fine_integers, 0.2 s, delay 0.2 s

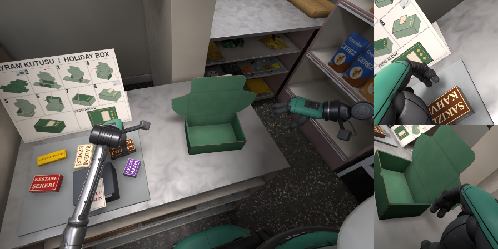R 428 -262 165, 22 20 -96, 71 63 30, 46, tips 15 17 124, 24 77 126, 6 77 125, -10 40 66, -21 39 60. L 550 293 79, 0 -3 -100, -100 -10 0, 73, tips 15 -3 124, 24 -91 125, 6 -91 125, -10 -40 66, -21 -39 59. Base. Camera 148 205 696, 54 -21 -81, -29 -95 5
42811,-26158,16463,12261,27322,4158,4560,1509,1651,12438,2355,7733,12578,624,7689,12543,-966,3994,6565,-2148,3893,5975,55043,29329,7946,23111,-21005,298,7295,1499,-273,12425,2375,-9063,12512,642,-9073,12522,-954,-4010,6606,-2102,-3901,5945,0,0,0

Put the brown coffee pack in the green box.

42838,-26275,16348,12252,27361,4113,4566,1515,1636,12438,2343,7683,12594,627,7678,12539,-974,4073,6492,-2129,3887,5978,55136,30002,5619,23667,-20495,245,7281,1480,-278,12423,2371,-9101,12514,636,-9120,12515,-957,-4019,6612,-2080,-3892,5943,-3,-12,-2
